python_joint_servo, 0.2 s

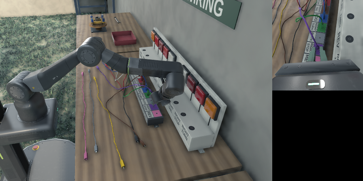R joints 21 67 25 30 108 -122, 692 -195 859, -14 56 -81, 97 25 0, 13. Torso joints 343. Base. Camera 407 -982 1520, 19 79 -58, 97 -23 0
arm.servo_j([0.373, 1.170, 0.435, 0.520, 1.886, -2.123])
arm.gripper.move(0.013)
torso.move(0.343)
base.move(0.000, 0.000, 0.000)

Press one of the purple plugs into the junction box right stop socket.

arm.servo_j([0.372, 1.169, 0.439, 0.516, 1.883, -2.123])
arm.gripper.move(0.000)
